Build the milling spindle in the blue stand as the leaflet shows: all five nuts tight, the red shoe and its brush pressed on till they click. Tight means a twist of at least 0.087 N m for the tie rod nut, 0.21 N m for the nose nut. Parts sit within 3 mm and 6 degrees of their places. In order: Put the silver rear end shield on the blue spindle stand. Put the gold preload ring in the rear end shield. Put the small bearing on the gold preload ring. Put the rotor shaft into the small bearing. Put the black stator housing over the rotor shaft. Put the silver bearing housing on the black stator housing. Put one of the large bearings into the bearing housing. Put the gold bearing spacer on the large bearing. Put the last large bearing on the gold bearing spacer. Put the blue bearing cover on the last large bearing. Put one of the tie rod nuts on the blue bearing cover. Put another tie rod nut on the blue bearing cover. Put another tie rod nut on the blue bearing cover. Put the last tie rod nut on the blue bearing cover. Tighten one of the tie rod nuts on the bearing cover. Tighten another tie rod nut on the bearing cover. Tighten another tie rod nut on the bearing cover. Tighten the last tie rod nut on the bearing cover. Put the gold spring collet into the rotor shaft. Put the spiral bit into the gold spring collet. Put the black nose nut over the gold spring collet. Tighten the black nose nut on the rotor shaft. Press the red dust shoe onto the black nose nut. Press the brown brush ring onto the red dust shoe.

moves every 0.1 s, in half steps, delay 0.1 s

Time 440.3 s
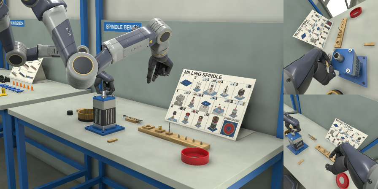C513 R512558570471594517549499587012t515528625i515566625m506544574r490540566l479539560e456540499 L457594651499600501403499523000t519465605i519444608m506457565r490459558l479460552e357540644

L497504499499562498500t500497499i501503499m500500501r500500501
L497502499499528498500t500501500i500499500l500501501
L496500500497506499500t499502500i499498500r500501501
L496496501497492499500t499504501i499496500m500500501
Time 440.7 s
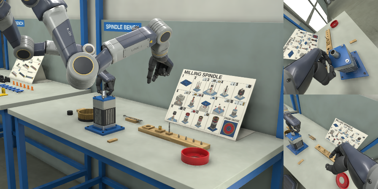C513 R512558570470594517549499587012t515528625i515566625m506544574r490540566l479539560e456540499 L458594651500600500413500549001t520466606i519443608m506457566r490459558l478460553e362537647

L496496501500470500500t499504500i499496500
L496498500500450500500t500501500i500495500m500500501r500500501l500500501
L495498498500430500500t499500500m500500504r500500502l501500503
L495498498500416500500i500498500m500500506r500499505l501500503
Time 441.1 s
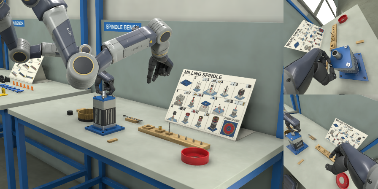C513 R512558571470594517549499587012t515528625i515566625m506544574r490540566l479539560e456540498 L457594652500600500401500516006t519468606i518438608m506457567r490460559l478461554e356542642

L497496499501434497500m500500506l501501503
L498496501501470497500r500500504l500501503
Ll500500502
Lm500499501r500500502l500500502
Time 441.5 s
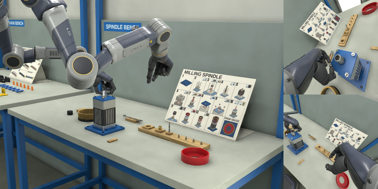C513 R512558570470594517549499587012t515528625i515566625m506544574r490540566l479539560e456540499 L457594651501600500401501486007t518468606i518437608m506457573r491460564l479461558e354545637

L498500501500500500500t500501500
L496498500500476500500i500499500l500500501
L493496498500442500500t499500500i500501500m500500501
L494496496500420500500t500498499i500502499e515516465
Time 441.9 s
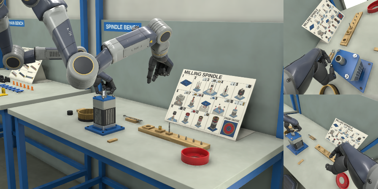C513 R512558571470594517549500587012t515528625i515566625m506544574r490540566l479539560e457540499 L457594652500600500404500473008t518469606i518436608m506456574r491460566l479461559e354546635

L495498498500414500500t500495499i501505498m500500498r500500498l500499499
L497498499502436499500t500498500i500502499m500500499r499500500l500499500
L497504499502470499500t500497499i500503499m500500498r500500499l500500499
L496506501t499502501i499498501m500500502r500500502l500500501
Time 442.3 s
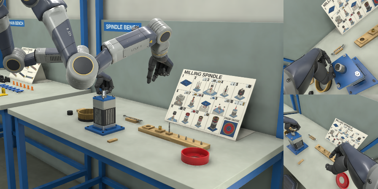C513 R512558570470594517549499587012t515528625i515566625m506544574r490540566l479539560e457540499 L457594651501600500429501429003t518466606i518440607m506456573r490459565l478460559e358549629

L494506502t500502501i500499501
L496504501t500498501i500504501r500500501
L497504499t500496500i500504500
Li500499500
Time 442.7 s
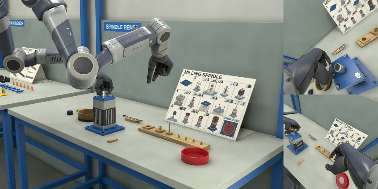C513 R512558570471594517549499587012t515528625i515566625m506544574r490540566l479539560e457540499 L457595652501600501430501428002t518465606i518440608m506457574r490460566l478461559e358549628

Lt500501500i500501499
Lt500498499i501505498m500500499r500500499l501500499
Lm500500498r500500498
Lm500500497l500500498
Lr500500498
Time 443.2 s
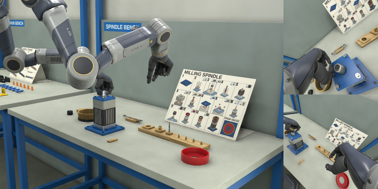C513 R512558571470594517549499587012t515528625i515566625m506544574r490540566l479539560e457540499 L457595652501600501430501428001t517465606i518440608m506456573r490460565l479461558e358549628

hold
Lm500500499
L495504498498506501500
L495504498498518501500
L495504498501524502500
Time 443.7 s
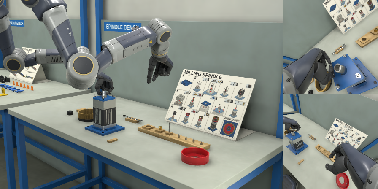C513 R512558570470594517549499587012t515528625i515566625m506544574r490540566l479539560e457540499 L457595652501600500428501431001t518465606i518440608m506456571r490460563l478461557e357549629

L497504497501526502500
L497504497500526500500t500497498i501506497m500500499r500500499l501500499
L497504497500526500500
L495504498500526500500t500495498i501508496
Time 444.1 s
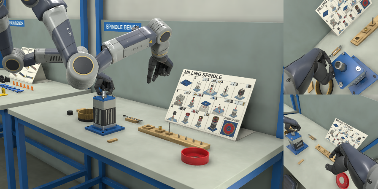C513 R512558570470594517549499587012t515528625i515566625m506544574r490540566l479539560e457540499 L457595652501600501418501443002t518465606i518440608m506456571r490460563l479461557e356549630

L495502498498528501500
L497502497498520501500t500494498i502509496m500500499r499499499l500500499
L496502495500510500500
Lt500492497i502510495m500500499r500499498l500499499
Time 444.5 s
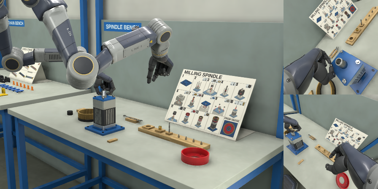C513 R512558571470594517549499587012t515528625i515566625m506544574r490540566l479539560e457540499 L457595652501600500409501459002t518465606i518440608m506456570r490459562l479460556e354548631

hold
L496504495t500492496i502511494m500500499
Lt500496498i501506497
Lt500501500i501500500m500500501r499500501l500501500
L496502495t500502500i500498500m500500501
Lt500504500i500497500
